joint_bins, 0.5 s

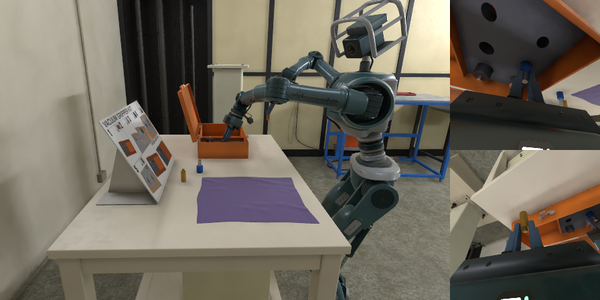R joints 133 49 -124 129 -92 67 -104, 426 -190 169, 41 0 -91, -1 100 0, 16. L joints 99 12 -109 75 -103 77 -84, 597 78 72, 37 21 -91, -50 86 0, 12. Torso joints 400. Base. Camera 279 1324 441, 23 -92 -31, -97 -25 1

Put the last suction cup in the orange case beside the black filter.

128 128 128 128 128 128 128 1 122 127 125 127 124 123 131 0 128 128 128 128
